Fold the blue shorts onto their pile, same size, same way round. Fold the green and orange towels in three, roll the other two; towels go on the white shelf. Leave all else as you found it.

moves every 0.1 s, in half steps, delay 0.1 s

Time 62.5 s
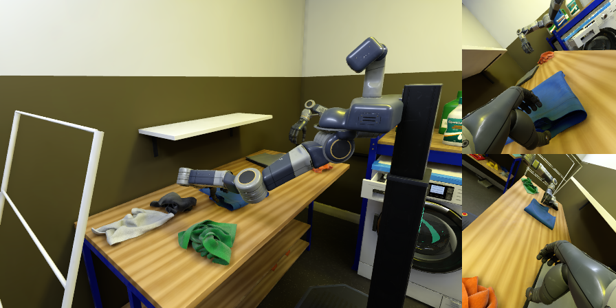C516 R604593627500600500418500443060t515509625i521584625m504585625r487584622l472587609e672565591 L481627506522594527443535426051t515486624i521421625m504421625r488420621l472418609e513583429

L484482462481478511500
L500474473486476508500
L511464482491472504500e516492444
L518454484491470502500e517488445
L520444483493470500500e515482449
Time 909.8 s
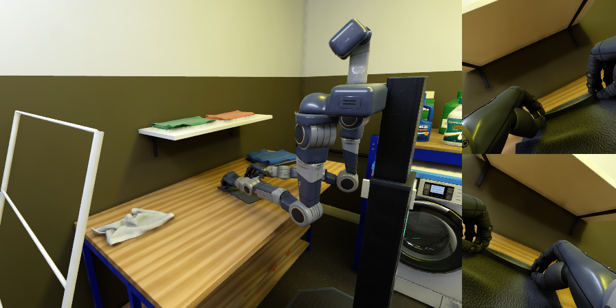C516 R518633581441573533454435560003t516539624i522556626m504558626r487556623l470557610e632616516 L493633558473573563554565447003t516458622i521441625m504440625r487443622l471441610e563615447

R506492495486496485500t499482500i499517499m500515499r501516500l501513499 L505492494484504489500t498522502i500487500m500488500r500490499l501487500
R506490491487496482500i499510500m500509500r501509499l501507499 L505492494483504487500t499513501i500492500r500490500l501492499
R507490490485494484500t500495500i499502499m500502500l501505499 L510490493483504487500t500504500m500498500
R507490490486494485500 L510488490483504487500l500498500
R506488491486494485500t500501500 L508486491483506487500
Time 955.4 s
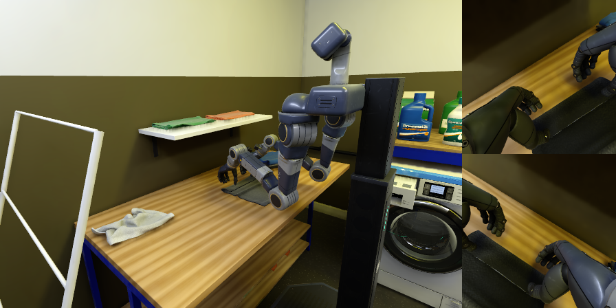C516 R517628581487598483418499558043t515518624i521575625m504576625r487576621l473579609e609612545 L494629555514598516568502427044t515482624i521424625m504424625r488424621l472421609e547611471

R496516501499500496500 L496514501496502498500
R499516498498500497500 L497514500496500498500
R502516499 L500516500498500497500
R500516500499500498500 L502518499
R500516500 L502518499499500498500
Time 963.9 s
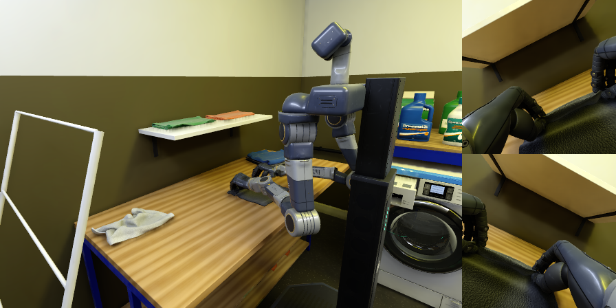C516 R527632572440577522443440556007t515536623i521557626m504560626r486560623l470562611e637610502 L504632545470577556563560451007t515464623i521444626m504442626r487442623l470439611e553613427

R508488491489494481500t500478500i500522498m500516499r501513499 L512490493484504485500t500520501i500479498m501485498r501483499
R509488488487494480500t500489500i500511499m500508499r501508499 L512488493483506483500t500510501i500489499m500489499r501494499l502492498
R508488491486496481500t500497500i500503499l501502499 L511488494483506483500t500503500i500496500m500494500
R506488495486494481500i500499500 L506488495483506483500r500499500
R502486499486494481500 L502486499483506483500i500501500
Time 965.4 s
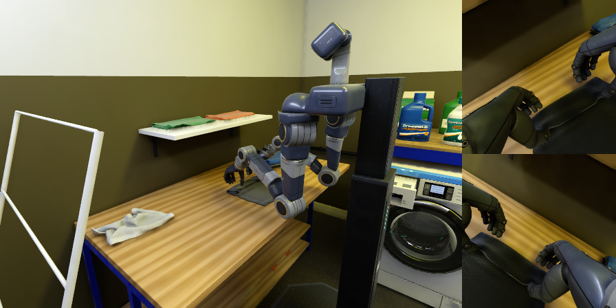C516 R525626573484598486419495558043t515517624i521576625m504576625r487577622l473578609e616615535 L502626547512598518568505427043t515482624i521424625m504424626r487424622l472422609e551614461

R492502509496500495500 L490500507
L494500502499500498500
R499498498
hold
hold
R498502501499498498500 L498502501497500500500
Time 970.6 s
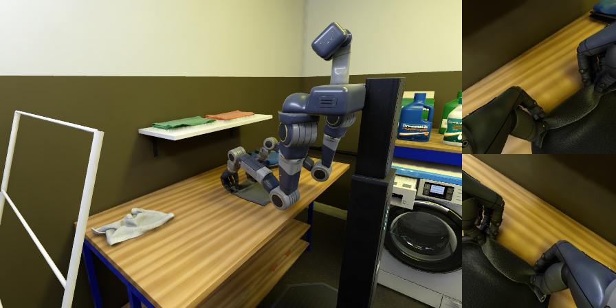C516 R522635576496597477418510556003t516533625i521552626m501550627r487547622l472549609e611613543 L498635550523597506566489426004t516468625i521449626m506450626r487452622l473451609e548611470

Ri499482492
hold
Lt502466486
hold
Ri501481492
R502500499504500505500 L502500496504500505500
R503498498507502510500 L504498495509498508500
R505494496510504513500 L505494494511496512500m499511494
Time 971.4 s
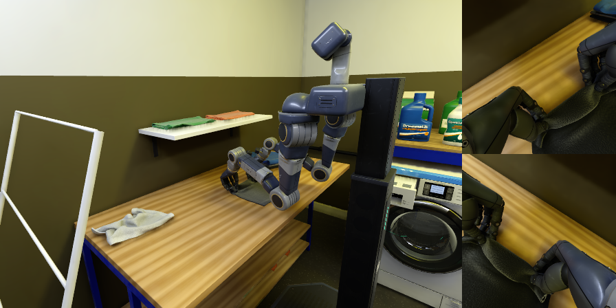C516 R522635576494598479417507556003t516533625i520551626m501550627r487547622l472549609e613613541 L498635550521597508566492426004t517468625i522449626m506450626r487452622l473451609e549612468

R506492495512504516500 L504492492514496515500
R506490495514504519500 L504492492517494517500i497519491
R509490496514506522500 L506490491519494519500
R510490493514506522500 L507488490519494519500m503510495
R510490493515506521500t503533486 L508488491520494517500
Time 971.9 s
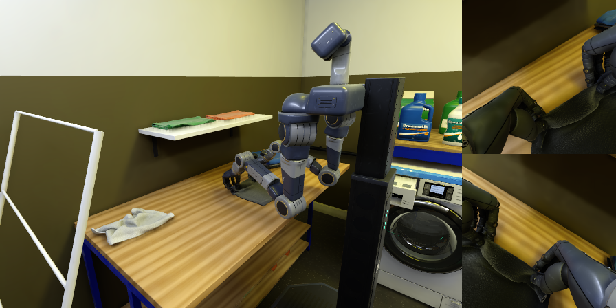C516 R523633576477597490421487559002t516534625i520552626m501550627r487547622l472549609e620616528 L499633549506597524569513429003t516466625i521447626m502451626r487453622l473451609e552615454

R511490492515506521500 L510490490519496516500
R513490490514506519500 L512490489517496517500
R513490490513504518500 L512492489517494517500i498522490
R511492492512504516500 L510494490515494514500
R508496491508504514500 L508494491511496512500
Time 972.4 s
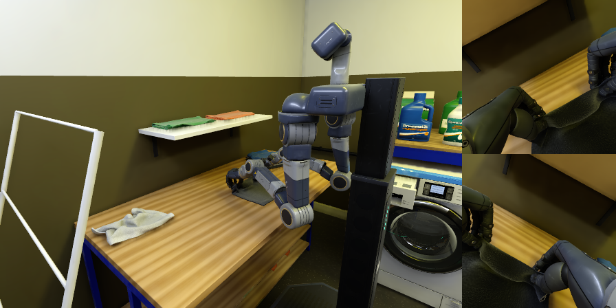C516 R526630574460591505428465560002t516535625i520552626m501550627r487547622l472549609e628615513 L501630547490591540569535437003t516466625i522446627m503450627r487453622l473451609e553615439

R507496492507502510500 L505496494508498507500
L505498496
R502500499 L502498499501500502500
L502500499
hold
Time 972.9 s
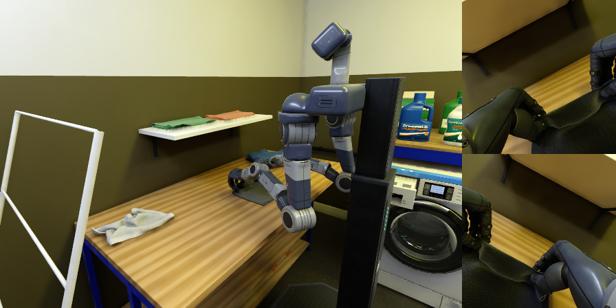C516 R526629573455589509431459559002t516535625i520552626m501550627r487547622l472549609e629614510 L502629546485589544568542440003t516466625i522447627m503449627r487453622l473451609e553615436

L502500499
hold
R503500498500502503500 L500500497501500502500
R506502495502502506500 L504502495505498504500
R510504493507502510500 L508504491508498507500
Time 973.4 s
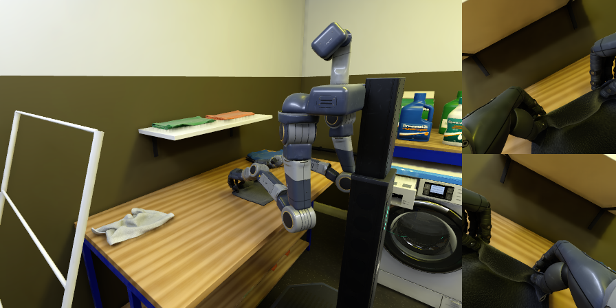C516 R527630573453588510432457559002t516535625i520552626m501551627r487547622l472549609e630613508 L502630546484588545568543441003t516465625i522447627m503449627r487453622l473451609e553615434

R512506489510504513500 L510506487511496512500
R515508486511504514500 L514508485515496514500
R516510485512504516500 L515510484515496514500
R519510486512504516500 L515510484515496514500
R518510487511504514500 L516508485512496513500
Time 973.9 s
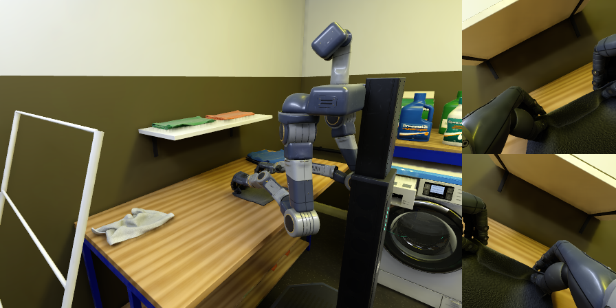C516 R530631570442579520441442556001t516535625i520552626m501551627r487547622l472549609e638609500 L505632543472579555564558449003t517465624i522446627m503449627r487452622l473451609e553613424

R516508488510504513500 L516506488511496512500
R514506492506504511500 L511504492509496508500
R509504496505502506500 L508502494506498505500
R505502496 Lm502513493
R503502498500500500500
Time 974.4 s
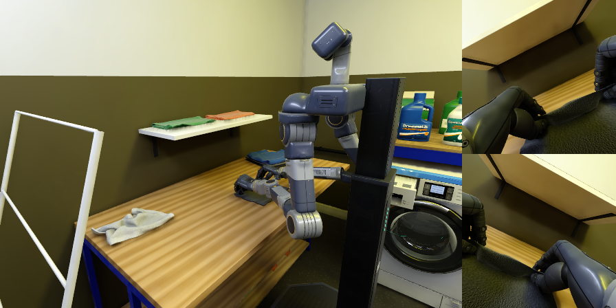C516 R532632568436572526447434554001t516535625i520552626m501551627r487548622l472549609e645607500 L508633541466573560561565455002t517464624i522446627m502449627r487452622l473451609e553612421

L500500497
hold
R502500499499500498500t502530487i499482492m503490494r500501500l500501500 Lt502472488i497521491m503510494r500499500l499498500
R502498496496498495500t501515494i500496498m503500497r500509501l498508501 L503498498496500495500t500487495i498507497m503500497r500491501l497490502
R504496495493498490500t499493499i501514500m501515499r499518501l498519501 L505496496491502492500t499507499i499487500m501483499r500482501l498478502
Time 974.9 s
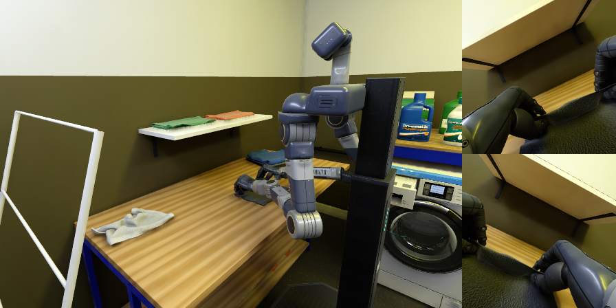C516 R533632568437574525446436554002t516536625i521554626m501552627r487551622l471551610e644607500 L508633541467574559562564454003t516464624i522445627m501448627r487450622l471448610e553612421

R504494492490496487500t499482500i500520500m502519499r500524501l500525500 L508492497487504490500t499518500i499485498m502481499r500475500l500478500
R506492491488496484500t499479500i500521498m502516498r501516499l502518499e471498474 L509490496485504486500t499520501i499480498m502484498
R507488490486494481500t499487500i500513499m502513499r501509498l502509499e468500477 L511488492484506485500t499513501i500486498m502488499r501490499l502492499
R510486493487494480500t500496500i500504499m501507500r500505499l501505499 L511488492483506483500t500504500i500494500m501493500r501496499l501494499
R508486494487494480500m500503500 L508488494483506483500m500497500
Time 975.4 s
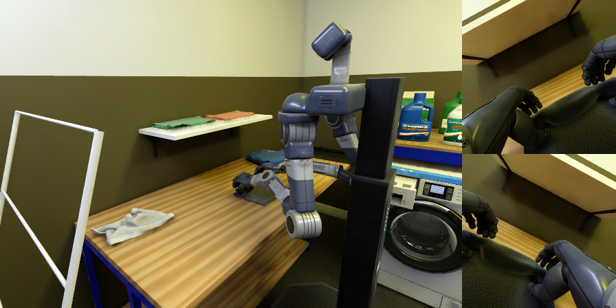C516 R535631565450585513434452558044t515517624i521577625m505576625r487575622l472577609e637607494 L510631539480585548567548443045t515483625i521422625m504424625r488424622l472424610e552612422

R505486496486494481500t500501500i500499500r500502500 L506488498483506483500t500499500i500502500r500499500
R500484500486496481500 L501484502483506483500
R495482504485496479500 L498480504483506483500i500501500
R495480506485494479500 L495480506480506483500
R493480508487494480500 L493482508481506484500
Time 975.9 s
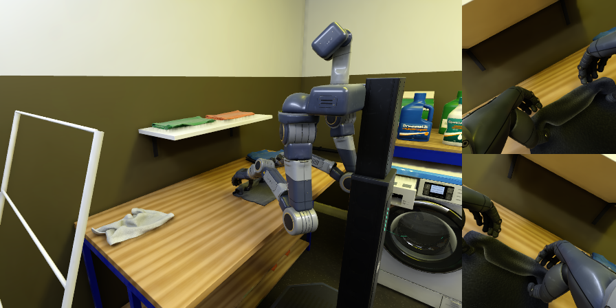C516 R535627565467594498424474560043t515517624i521576625m504576625r487576622l472579609e629613507 L511627539497594533570526433043t515482625i521424625m504424625r488423622l472422609e553615435

R492486506489494481500 L493488508484504485500
R490494507488496484500 L492492509485504486500
R487498510490496487500 L488496511489504488500
R486500511492496489500 L486500511491502492500
R484500512493498490500 L484502512492502493500
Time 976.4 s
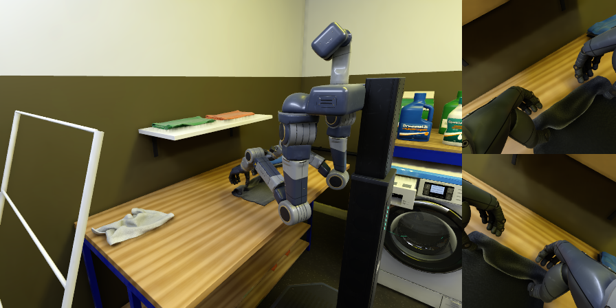C516 R532625568481597488419492559043t515518624i521576625m504576625r487576622l472579609e622616526 L508625542510597521569508428043t515482625i521424625m504424625r488423622l472422609e552615451

R484500512494498492500 L485502514492502493500
R488502511495498494500 L488502511494502495500
R493502508 L492500506
L496498501499500498500
R500498497500500500500
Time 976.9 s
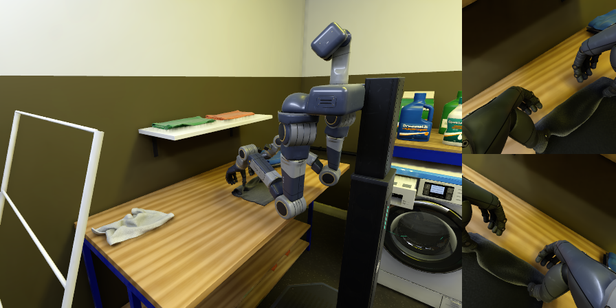C516 R529626570486598484419498558043t515518624i521576625m504576625r487576622l472579609e619615534 L505626544514598516568502427043t515482625i521424625m504424625r488423622l472422609e551614458

R500498497
L502500499
hold
hold
L502500499
hold
L502500499
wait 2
R498500494500498500500t500497500i500503500m500503500r500503500l500503500 L506500501500502500500t500503500i500497500m500498500r500498500l500497500
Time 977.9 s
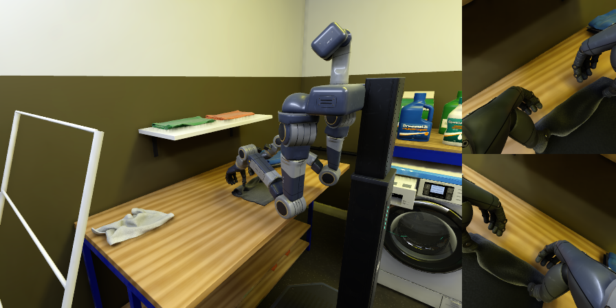C516 R529626570486598484419498558043t515518624i521576625m504576625r487576622l472579609e618615534 L505626544514598516568502427043t515482625i521424625m504424625r488423622l472422609e551614458

R494500489499494498500t500489500i500511500m500511500r500511500l500511500 L512500503500506500500t500511500i500489500m500489500r500489500l500489500
R493500483497492500500t500488500i500512500m500511500r500511500l501509501 L516498505500508497500t500512500i500488500m500488500r500488500l501492501
R491498482497490500500t500492500r500508500 L519498506499508496500m500492500
R491500482497490500500l501502500 L520500507500510497500l501498499
R491500484496490498500 L519500509500512497500
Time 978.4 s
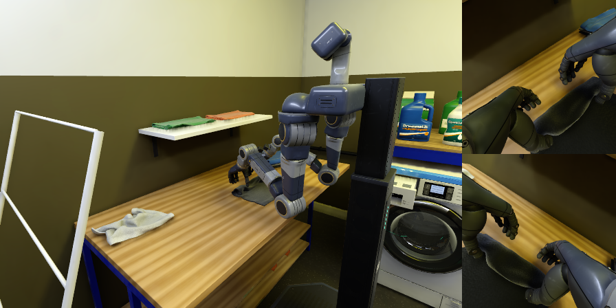C516 R527626566488597481414500552067t515506624i521588625m504587625r487589622l473588609e617615536 L510626546517597514563500422067t515494625i521412625m504412625r488411622l473412610e551614459

R493500488496488498500 L514500505499512496500
R496500491497488500500 L508500501499510496500
R498504494497494500500 L504504499499506498500l499496499
R500506497 L502506499499504498500
R502510499499500498500 L502510499499502498500
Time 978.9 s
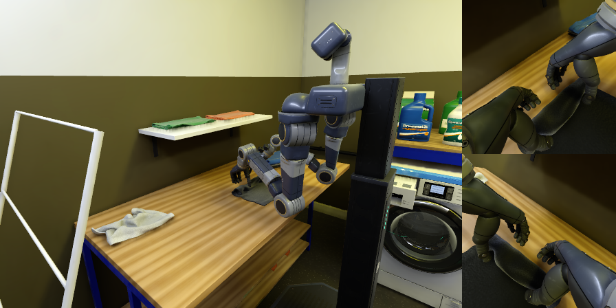C516 R526627564491597477411503545067t515505624i521588625m504588625r487589622l473591609e616614538 L512627547521597511556497417068t515495625i521412625m504412625r488411622l473411609e551614460

R502514499 L502514499499500498500
R500518500 L502520499
R500522500499498498500 L500522500499500498500
R502522499 L499522498
R500520497 L500520497497500500500
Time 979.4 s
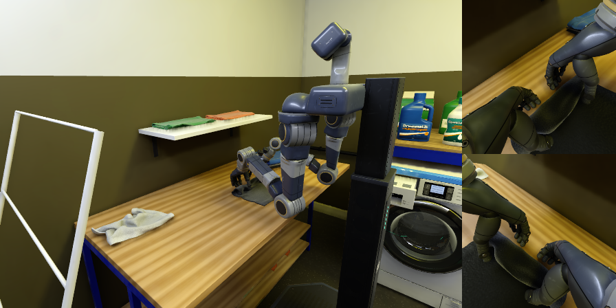C516 R526632564493597476410504544067t515505624i521588625m504588625r487589622l473591609e617615537 L512633547523597510556496417068t515495625i521412625m504412625r488411622l473409609e551614459

R500518497 L500518497
R502514499500500497500 L502512499
L502506499
R499500498500500500500 L502504499
hold
R502500499
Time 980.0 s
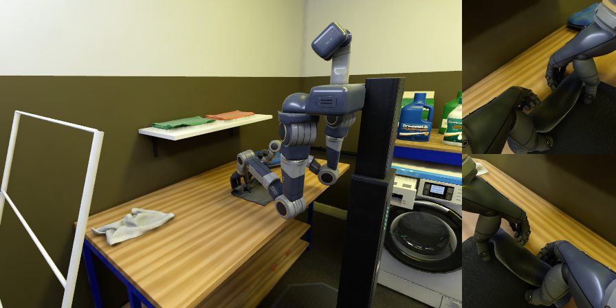C516 R526636564494597476410505544067t515505624i521588625m504588625r487589622l473591609e617615536 L512635547522597510556495417068t515495625i521412625m504412625r488412622l473409609e551614458

Rt500504500i500495500m500496500r500496500l500495501 Lt500496500i500505500m500504500r499504500l500504500
R500498500t500505500i500494500m500495500l500493501 L502502499t500495500m500505500r500505500l500505500
R500498500501500502500t500505500i500494500m500495500r500495500 L500502500i500505500m500505500l500505500
R500498500t500504500i500495500m500495500r500495500l500497500 Lt500496500i500505500m500505500r500505500l500505500
R500498500t500504500i500495500m500495500r500495500l500497500 L500502497502500499500t500496500i500505500m500505500r500505500l500506500
R498498501t500504500i500495500m500496500r500495500l500497500 L500500497t500496500i500505500m500505500r500505500l500505500
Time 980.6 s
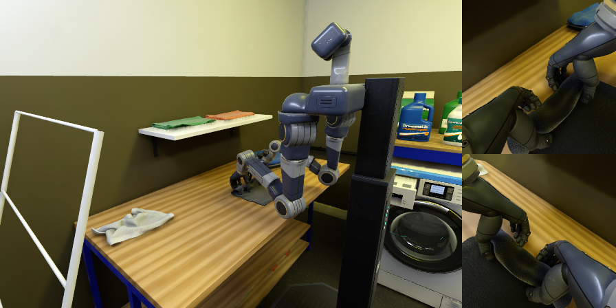C516 R525635565493597477410504544054t515512624i521580625m504581625r487582622l473583610e618615536 L511636547522597510556495417055t515489625i521419625m504419625r488416621l473418609e551614458

R497500500501502502500t500504500i500495500m500496500r500495500l500497500 L499500498t500496500i500505500m500505500r500505500l500505500
Rt500504500i500495500m500496500r500495500l500497500 L498500501501500502500t500496500i500505500m500505500r499505500l500505500
R500498500501500502500t500504500i500495500m500496500r500495500l500497500 Lt500496500i500505500m500505500r499505500l500505500
Rt500504500i500495500m500496500r500495500l500497500 L500498500t500496500i500505500m500505500r500505500l500505500
R500498500501500502500t500504500i500495500m500496500r500494500l500497500 L500498500502498499500t500495500i500505500m500505500r500505500l500505500
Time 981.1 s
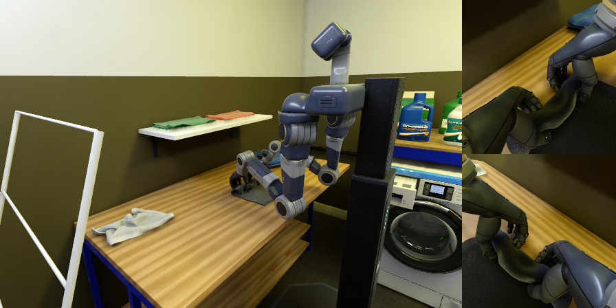C516 R525635565492597477411503545041t515517624i521573625m504574625r487574622l473578610e618615535 L511636548522597511556497417042t515483625i521427625m504427625r487423621l473426609e551614458

R498498501t500505500i500495500m500496500r500494500l500497500 L498498501503498500500t500495500i500505500m500505500r500505500l500505500
Rt500505500i500495500m500496500r500494500l500497500 Lt500495500i500505500m500505500r500504500l500505500
R500498500501500502500t500505500i500495500m500496500r500494500l500497500 L500498500501500502500t500495500i500505500m500505500r500504500l500505500
Rt500505500i500495500m500496500r500494500l500496500 Lt500494500i500505500m500505500r500504500l500505500
R500498500t500505500i500495500m500496501r500494500l500496500 L499498498t500494500i500505500m500505500r500504500l500505500
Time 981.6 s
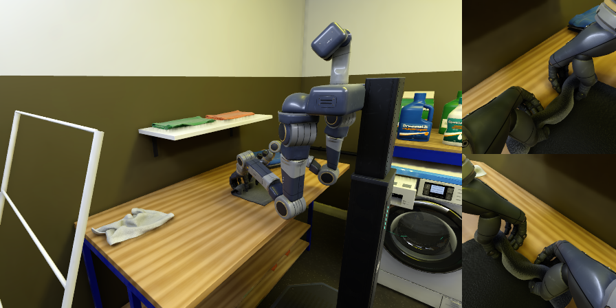C516 R524635566491597478411502545027t515524625i521566626m504568625r487565622l473573610e618615535 L511635548521597512557498418027t516477625i521435625m504434625r487431621l472434609e551615458

R498498501500502503500t500505500i500494500m500496501r500494500l500495500 L497498500501500502500t499494500i500505500m500505500r500504500l500505500
Rt500505500i500494500m499495500r500494500l500495500 Lt499494500i500506500m500506500r500504500l500505500
R500500500501500502500t500505500i500494500m499494500r500494500l500494500 L500500500501498502500t499493500i500506500m500506500r500504500l500505500
Rt499506500i499493500m500494500r500494500l500494500 L500500500t500493499i500507499m500506499r500504500l500505500
R500500500t499507499i499492499m500494499r500494499l500494500 L499498498503500500500t500492499i500507499m500507499r500504500l500505500
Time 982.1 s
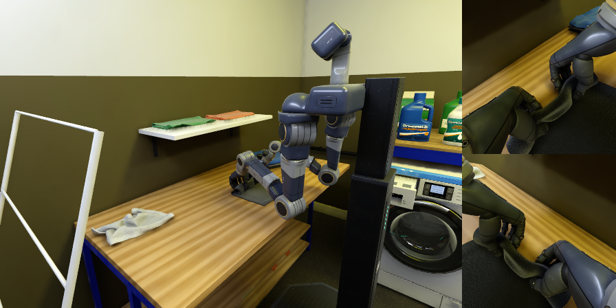C516 R524635566489597478411500545015t516529625i522559627m504560626r487555622l472564610e618615535 L510635549520597513557499418014t515470625i521442626m504441626r487437621l472442609e551615457

Rt499508499i499490498m500494499r500493499l500494500 Lt500495499i500507499m500507499r500504500l500505500
Rt500504499i500494499m500494500r500494499l500494500 L499500498t500496499i500507499m500506499r500504500l500505500
Rm500494500l500494499 Li500508499m500507499r500504500l501505500
Ri500496498m500493499l500494499 Li500508498m500507499r500505500
Rm500492499l500494500 Lt499493499i499504499r500505500
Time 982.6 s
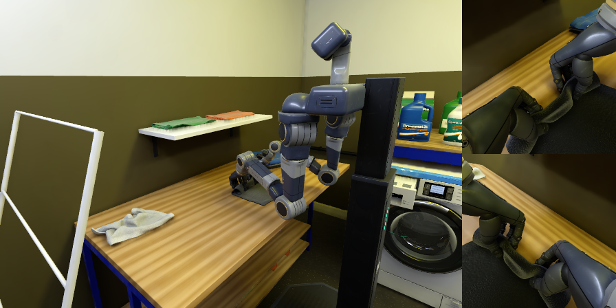C516 R523635566489597478411500545012t516528626i522556627m503554627r487548622l472554609e618615535 L510635549520597514557500418010t516472626i522447626m504447627r487444621l472450609e551615457

R502502499t500514497i499491497m501496498 Lt500481495i499509497m500505497r500509500
Rt501525492i498485495m501494496l501497500 Lt502470490i498515494m500508495
Rt503535487i498480492m501492494 Lt503463485i498519492m501511494
Rt503534486i498479491m501490494
Ri500480492
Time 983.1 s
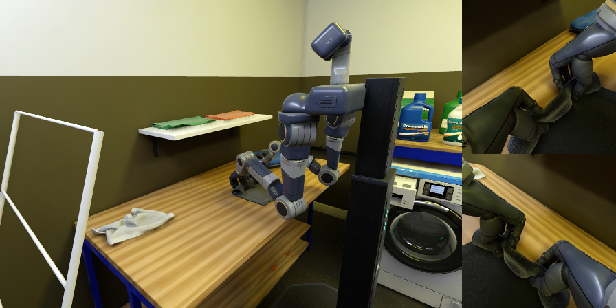C516 R523635566489597478411500545007t515532625i519554626m503553626r487548622l473549609e618615535 L510635549520597514557500418006t516469625i521448626m504448626r487452622l473451609e551615457

Ri500479492
Li499519492
Rt502533486i499479491m501489495
Rt502534486
hold
hold
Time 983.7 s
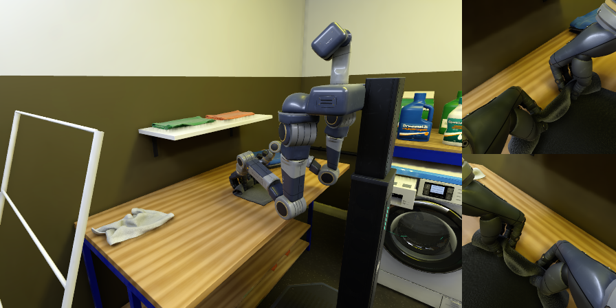C516 R523635566489597478411500545006t516531625i520553626m503552626r487548622l473549609e618615535 L510635549520597514557500418006t516469625i520448626m505448626r487452622l473451609e551615457

R504500499504502505500t502534486 L500498497502498503500
R506500498506504511500 L504498495508498507500
R509498496508506514500 L506496491513496510500
R511496494510506517500 L506496491517494513500
R511498494511506522500 L507496490521494515500
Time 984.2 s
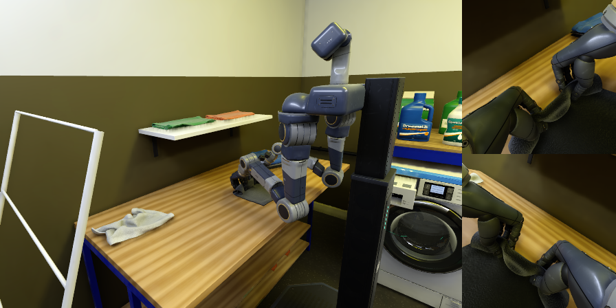C516 R524634565478596484413488548006t516532625i520554627m503552627r487548622l473549609e622616526 L510635548513596523559511420005t516468625i520448626m505448627r487452622l473451609e552616450

R511498494512506523500 L507494490522494516500
R511496494512506523500 L510494490522494516500
R512496493512508523500m501488494 L510496490522492516500
R511496492512508523500 L509496488522492516500
R511498492512506523500e520484436 L509496488524494515500
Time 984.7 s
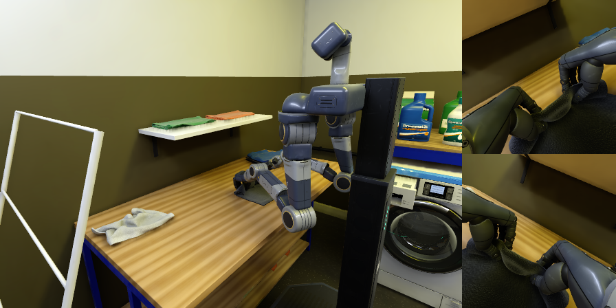C516 R526633564457590496421464550006t516533625i520555627m502553627r487549622l473549609e629613508 L512634546497590543561535429005t516468625i520448626m505448627r487452622l473451609e553615433

R511498492512506523500t503533486 L510498490524494515500
R511498492512508523500 L510498490522494516500e496490458
R511498492511506524500i499477490 L510498490522494516500
R511498492511506524500 L512500489521494515500
R510498493511506522500 L511500492520494513500
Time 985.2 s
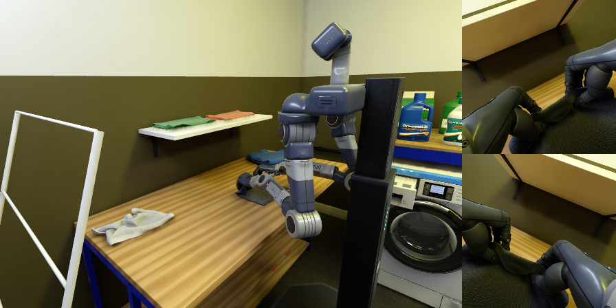C516 R528633562438578509434443549005t516534625i521555627m501553628r487549622l473549609e637609498 L514633545482578559558557442005t515467625i519447626m505448627r487452622l473451609e554612422

R510498493511506519500 L510500493516494511500
R512506493507504512500e539494519 L508500494514496509500
R511506494504504509500e497490472 L506498495512498509500
R503496498504504509500e474490455 L505498496509498506500
R497492500505502506500 L502498496
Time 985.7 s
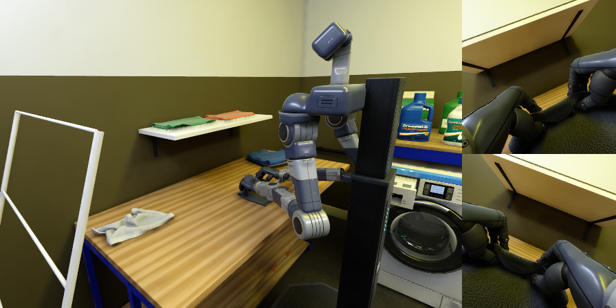C516 R530633561430570516444433548005t516535625i521556627m501554628r487549622l473549609e642607496 L516633544474569568555568451005t515467625i519447626m505448627r487452622l473451609e558611419

R499494498502500503500
hold
hold
R501498502
hold
L499496498
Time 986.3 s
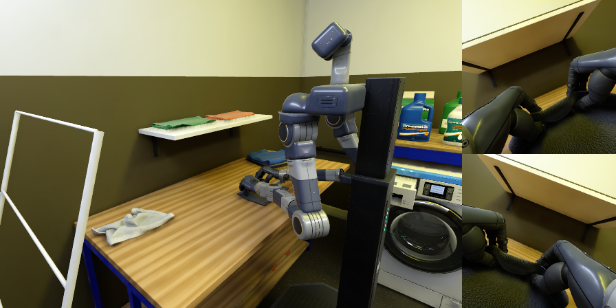C516 R529632561429569517445431547005t516535625i521556627m501554628r487549622l473549609e641607495 L516633544474569568555568452005t515467625i519447626m505448627r487452622l473451609e558611419

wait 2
L502498499
hold
R502498499t502531487i498477490r501498499l500501500 Lt503468487i500519492r500501500l499499500
R505500496498500497500t501518493i499489496m502498497r500507501l497509502 L502496496496500498500t502480493i501507497m499501497r499491501l497491502
R506496495497498492500t499493500i500515501m502517499r498525502l498520503 L505494494492502496500t500506499i502485501m499481499r499479502l498479503
